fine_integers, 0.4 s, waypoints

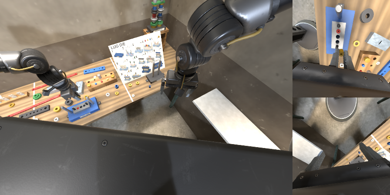R 375 -95 298, 0 0 -100, 0 100 0, 110. L 372 481 134, 0 0 -100, 88 47 0, 15. Base. Camera 114 9 699, 48 6 -88, 12 -99 0
37453,-9532,29751,-9,-31410,6,11000,37156,48142,13355,-16116,-26928,47,1470,0,0,0

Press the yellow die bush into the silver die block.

37497,-9573,29806,-11,-31409,3,11000,33548,49605,8083,-14583,-27789,68,0,10,0,4
